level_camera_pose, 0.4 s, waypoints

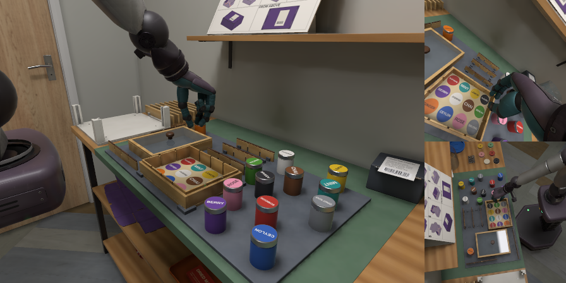R -45 197 636, 0 100 0, 77 0 64, 12, tips 15 33 124, 23 60 125, 6 60 125, -10 40 66, -21 39 60. Base. Camera 394, 0 37 93, 100 1 0
R489549409500600500577500564012t500500500i500500500m500500500r500500500l500500500 B500500500

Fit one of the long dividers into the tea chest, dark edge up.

R489566409500600500577500564012t500500499i500500499m500501500
